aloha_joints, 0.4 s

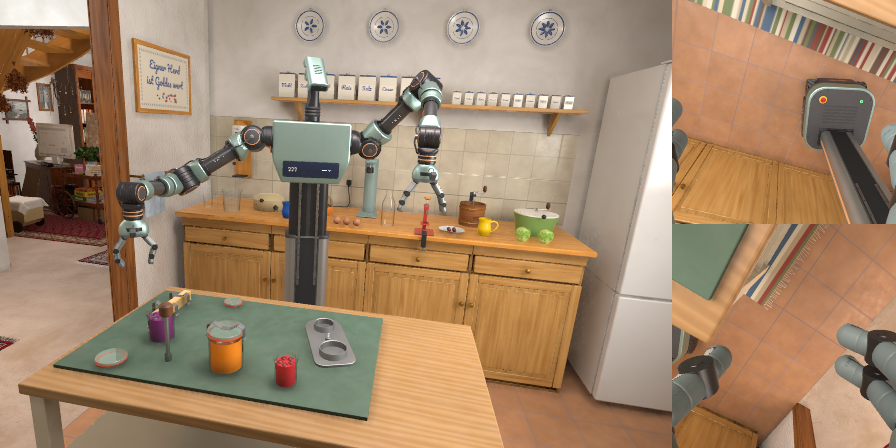R joints 11 55 77 54 -93 58, 444 -586 121, 0 0 -100, 36 -93 0, 69, tips 0 -44 145, 12 42 146, -12 42 146. L joints -23 145 110 -42 51 -75, 461 374 344, 0 0 -100, 0 -100 0, 126, tips 0 75 145, 12 -74 147, -12 -74 147. Torso joints 860. Base. Camera 1808 -44 604, -97 9 -24, 8 100 5
[-0.397, 2.532, 1.923, -0.740, 0.895, -1.316, 1.00, 0.000, 0.075, 0.145, 0.012, -0.074, 0.147, -0.012, -0.074, 0.147, 0.194, 0.965, 1.338, 0.941, -1.629, 1.007, 0.55, 0.000, -0.044, 0.145, 0.012, 0.042, 0.146, -0.012, 0.042, 0.146, 0.860, 0.000, 0.000, 0.000]

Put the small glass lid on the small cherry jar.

[-0.395, 2.538, 1.928, -0.738, 0.892, -1.313, 1.00, 0.000, 0.075, 0.145, 0.012, -0.074, 0.147, -0.012, -0.074, 0.147, 0.193, 0.967, 1.334, 0.944, -1.625, 1.004, 0.55, 0.000, -0.044, 0.146, 0.012, 0.043, 0.146, -0.012, 0.043, 0.146, 0.860, -0.035, 0.104, 0.205]
